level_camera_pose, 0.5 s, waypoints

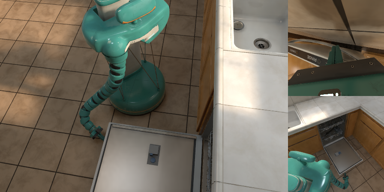R -396 1866 727, 72 40 -56, 43 38 82, 0. Camera 1925, -3 85 53, 100 4 0
R401967432572540444543538582000

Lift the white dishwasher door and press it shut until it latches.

R411964424572541444543538582005
